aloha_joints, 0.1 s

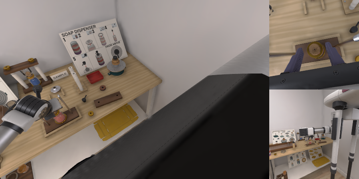R joints -79 88 96 129 122 66 -57, 723 94 116, 55 0 -84, 1 -100 1, 56. Torso joints 663. Base. Head -36 50. Camera 232 -45 650, 52 -38 -77, -59 -81 0
[-1.380, 1.538, 1.675, 2.249, 2.137, 1.156, -1.000, 0.50, 0.663, 0.000, 0.000, 0.000, -0.632, 0.874]

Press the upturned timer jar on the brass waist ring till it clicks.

[-1.394, 1.585, 1.595, 2.271, 2.045, 1.189, -0.988, 0.51, 0.663, 0.000, 0.000, 0.000, -0.632, 0.874]
